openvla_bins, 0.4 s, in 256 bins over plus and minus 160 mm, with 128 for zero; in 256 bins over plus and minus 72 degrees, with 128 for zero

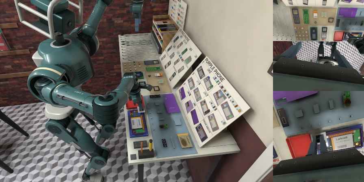R 25 87 1005, 27 71 65, 11 65 -75, 11. L 10 -385 1025, 2 76 65, -11 65 -75, 110. Base. Camera 776, -2 -76 -65

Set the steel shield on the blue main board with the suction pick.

111 140 125 128 128 128 0 128 128 128 128 128 128 255 128 128 128
